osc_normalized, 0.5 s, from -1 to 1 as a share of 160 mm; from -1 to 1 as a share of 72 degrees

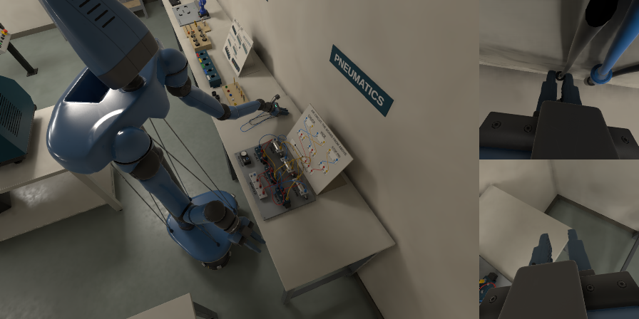R 504 -373 1137, 72 -26 -65, -34 -94 0, 26. L 554 646 818, 76 30 -57, -37 93 0, 11. Base. Camera 576 -658 2134, -17 55 -82, 98 16 -10

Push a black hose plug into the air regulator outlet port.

[0.000, 0.000, 0.000, 0.000, 0.000, 0.000, 0.44, -0.028, -0.071, 0.250, 0.074, 0.042, -0.047, 0.99, 0.000, 0.000, 0.000]
